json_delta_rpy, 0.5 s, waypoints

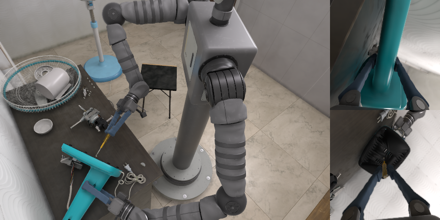R 436 177 885, 51 83 -22, -58 52 62, 13. L 510 384 816, 83 -56 4, 14 27 95, 48. Camera 293 672 1675, -10 -61 -79, -99 8 7

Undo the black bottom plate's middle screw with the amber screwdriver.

{"right": {"position": {"x": -6.6, "y": -7.5, "z": 4.0}, "rotation": {"roll": 11.6, "pitch": 22.3, "yaw": -5.6}, "grip": 0.00}, "left": {"position": {"x": -0.4, "y": 0.2, "z": -2.1}, "rotation": {"roll": 0.0, "pitch": 0.5, "yaw": -0.1}, "grip": 0.28}}
